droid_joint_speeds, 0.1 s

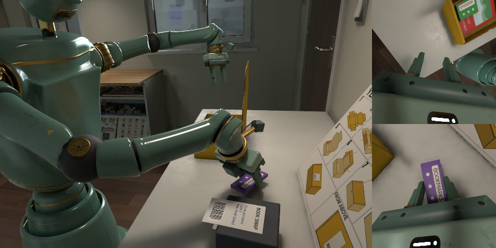R joints 79 13 -59 57 90 -77 -2, 704 -45 38, 29 45 -85, 85 -53 0, 44. L joints 124 74 -105 79 140 -99 -5, 549 480 182, 17 -27 -95, -64 -76 10, 45. Torso joints 201. Base. Camera 716 -659 440, -26 89 -37, 96 26 -6

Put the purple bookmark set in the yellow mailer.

[0.00, 0.56, 0.05, 1.07, 0.35, -0.52, 0.45, 0.69, 0.01, 0.01, 0.00, 0.03, -0.01, -0.01, 0.03, 0.59, 0.000, 0.000, 0.000, 0.00]
